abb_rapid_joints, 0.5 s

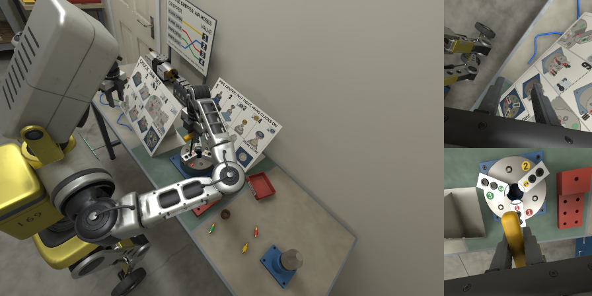R joints 101 26 -84 94 -79 100 -111, 438 -78 224, 0 0 -100, 1 -100 0, 17. L joints 109 73 -88 131 108 -102 -10, 309 270 212, 0 0 -100, 94 35 0, 43. Torso joints 428. Base. Camera 54 -445 820, 57 33 -75, 69 -69 21
T_ROB_R: MoveAbsJ [101.1,26.3,-83.6,94.2,-79.1,100.3,-111.3], vmax, fine, tool0;
T_ROB_R: g_MoveTo 17.5;
T_ROB_L: MoveAbsJ [109.2,73.0,-88.0,130.5,107.6,-101.8,-9.9], vmax, fine, tool0;
T_ROB_L: g_MoveTo 42.9;
Set_torso [428.1];
Set_base [0.0,0.0,0.0];

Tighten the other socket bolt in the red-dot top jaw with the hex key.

T_ROB_R: MoveAbsJ [98.6,26.3,-80.9,94.9,-81.4,101.8,-152.5], vmax, fine, tool0;
T_ROB_R: g_MoveTo 0.3;
Set_base [0.1,0.0,0.0];
